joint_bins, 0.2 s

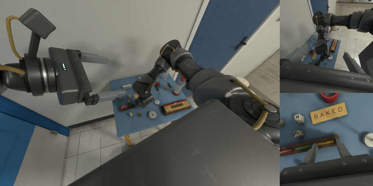R joints 84 23 -127 121 -66 -47 19, 446 -224 34, 40 -9 -91, -21 -98 0, 56. L joints 110 23 -64 142 -55 -9 -53, 326 -58 498, 15 -85 -50, -97 -2 -25, 110. Torso joints 841. Camera 115 -35 679, 53 -29 -80, -47 -88 0

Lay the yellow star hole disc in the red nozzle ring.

128 128 128 128 127 128 128 130 128 128 128 128 128 128 128 255 128
